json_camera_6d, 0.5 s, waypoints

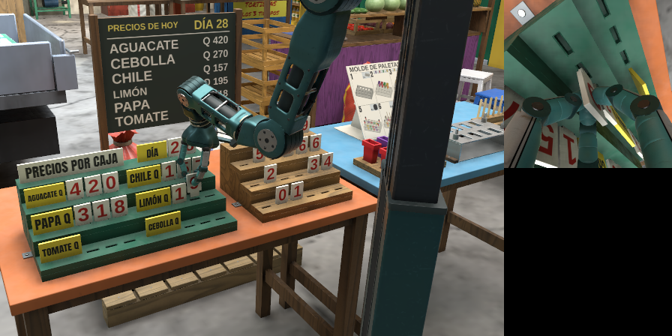R -158 28 1411, -20 96 20, -49 8 -87, 1, tips 0 -7 152, 12 7 153, -6 3 152. Base. Camera 709, 2 -92 -39
{"arm": {"position": [-0.158, 0.028, 1.411], "rotation": [0.850, 0.276, -0.448, -0.485, 0.082, -0.871], "gripper": 0.001, "thumb": [0.000, -0.007, 0.152], "index": [0.012, 0.007, 0.153], "middle": [-0.006, 0.003, 0.152]}, "base": [0.000, 0.000, 0.000]}

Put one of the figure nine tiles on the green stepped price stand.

{"arm": {"position": [-0.158, 0.050, 1.420], "rotation": [0.861, 0.284, -0.423, -0.463, 0.090, -0.882], "gripper": 0.006, "thumb": [0.000, 0.009, 0.143], "index": [-0.009, -0.006, 0.139], "middle": [0.012, -0.007, 0.138]}, "base": [0.000, 0.000, -0.001]}
